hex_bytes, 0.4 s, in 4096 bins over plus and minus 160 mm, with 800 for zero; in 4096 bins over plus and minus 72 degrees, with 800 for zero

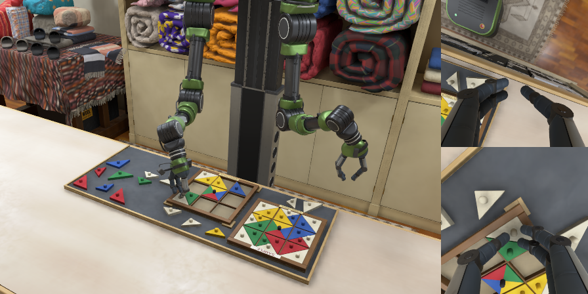R -127 854 1212, -2 100 3, -56 -4 83, 14, tips 0 -16 146, 12 18 147, -12 11 145. L 500 772 1225, 0 100 0, 98 0 -19, 20, tips 0 19 146, 12 -18 146, -12 -18 146. Base. Camera 1809, 1 48 88, 100 -3 0

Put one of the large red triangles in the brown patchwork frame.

B05A6A72581A805784D7780080F8018007FB7F38008158068048017FF800800800D73800800800800800800800800800800800800
